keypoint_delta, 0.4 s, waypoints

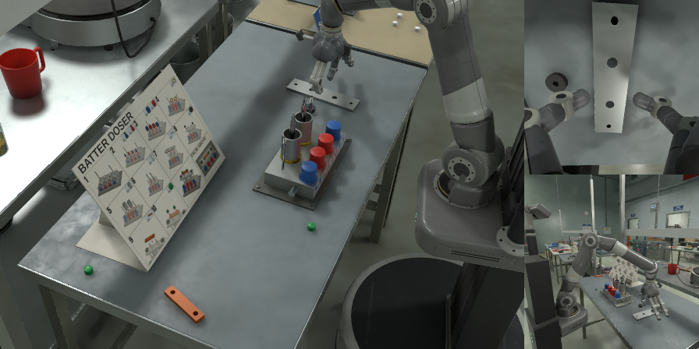R 221 1149 1607, 0 100 0, 48 0 88, 57, tips 0 -41 165, 30 125 157, 0 39 168, -30 123 158. Base. Camera 2017, 2 69 72, 100 -3 0

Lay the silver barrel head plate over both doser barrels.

R499515500498499496502499504t500499500i500499500m500500500r500503498
